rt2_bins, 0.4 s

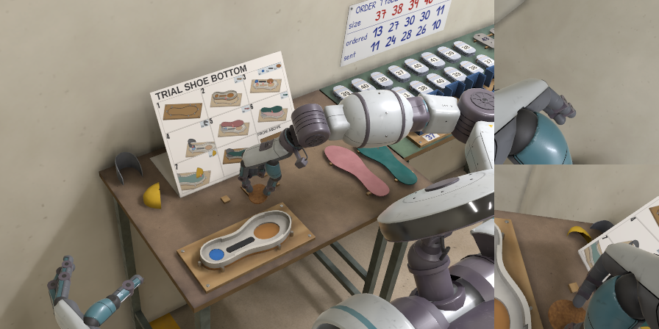R 718 -2 75, 0 -1 -100, 73 68 -1, 14, tips 21 35 153, 23 82 155, 9 56 78. L 523 506 259, 67 -74 -1, -74 -67 0, 119, tips 21 13 152, 30 -130 154, 6 -130 154. Base. Camera -260 717 1249, 61 -42 -67, -55 -84 3

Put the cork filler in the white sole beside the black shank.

0 80 147 128 130 128 23 255 128 128 128 128 128 128 128 128 128 128 128 128 128 128 128 0 128 128 128 128 128 128 128 128 128 128 128 128
